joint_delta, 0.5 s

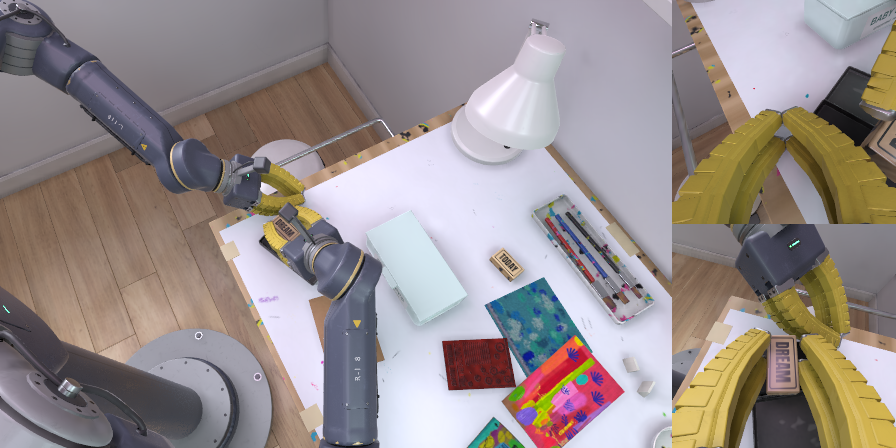R joints 4 37 -20 119 -128 74 -64, 450 -147 842, 25 77 -58, 95 -30 0, 28. L joints 63 19 -111 102 9 -44 -91, 532 -125 794, 47 -67 -58, -82 -57 0, 0. Camera 188 -435 1681, 35 22 -91, 54 -84 0

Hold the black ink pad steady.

R500490487475503487479474 L500500500498500501500500
